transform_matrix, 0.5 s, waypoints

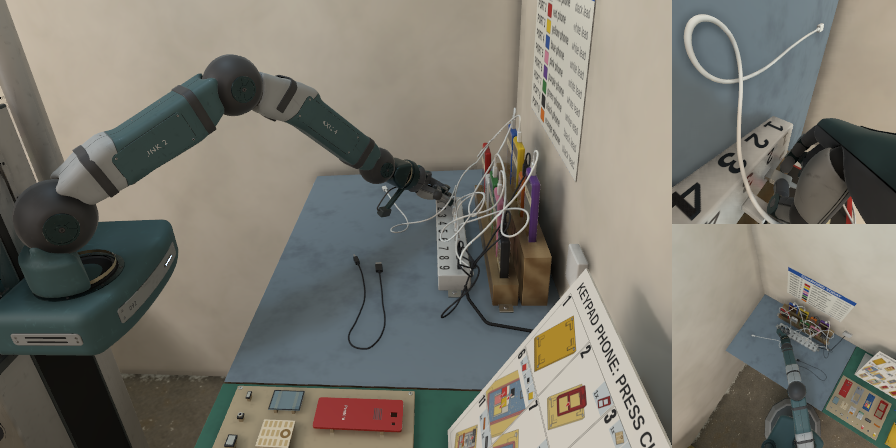R 674 482 51, 85 -5 -53, -3 99 -15, 3, tips 16 34 107, 18 59 109, 6 45 63. Base. Camera 610 -655 606, -17 87 -46, 99 13 -11
matrix: -0.528 -0.034 0.849 0.674 -0.143 0.988 -0.049 0.482 -0.837 -0.148 -0.527 0.051; gripper: 0.003; thumb: 0.016 0.034 0.107; index: 0.018 0.059 0.109; middle: 0.006 0.045 0.063
base: 0.000 0.000 0.000

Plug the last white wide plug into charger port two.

matrix: -0.533 -0.036 0.846 0.674 -0.148 0.988 -0.051 0.480 -0.833 -0.153 -0.531 0.046; gripper: 0.000; thumb: 0.019 0.052 0.095; index: 0.022 0.040 0.097; middle: 0.006 0.045 0.064
